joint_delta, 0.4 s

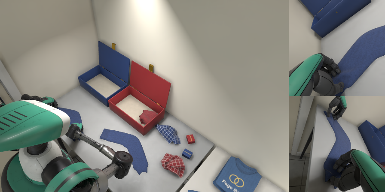R joints 64 0 -93 103 29 -68 47, 282 232 15, 0 1 -100, 50 87 1, 18, tips 15 31 125, 21 64 125, 4 64 125, -12 63 122, -28 64 109. L joints 116 132 -125 117 69 -40 0, 303 531 16, 0 0 -100, -99 -15 -1, 23, tips 15 -26 124, 21 -64 125, 4 -64 125, -12 -63 122, -28 -64 109. Torso joints 228. Base. Camera 0 -621 1205, 50 47 -73, 67 -74 -1

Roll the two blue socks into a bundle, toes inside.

R501487502478508503492486t500508500i500493500m500492500r500492500l500493500 L500498497497501500499487t500494500i500508500m500508500r500508500l500508500 B500500500
